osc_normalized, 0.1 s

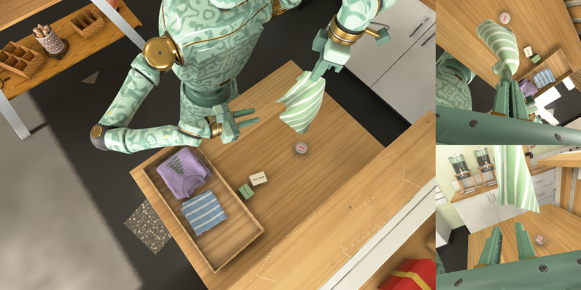R 461 -94 289, 18 96 -20, 98 -19 -1, 22. L 510 39 461, 3 -17 -99, 66 -74 15, 2. Base. Camera 712 -375 1011, -30 18 -94, 53 85 -1

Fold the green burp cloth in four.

[-0.011, 0.061, 0.020, 0.046, -0.005, 0.060, 0.60, 0.000, 0.000, 0.000, 0.000, 0.000, 0.000, 0.98, 0.000, 0.000, 0.000]
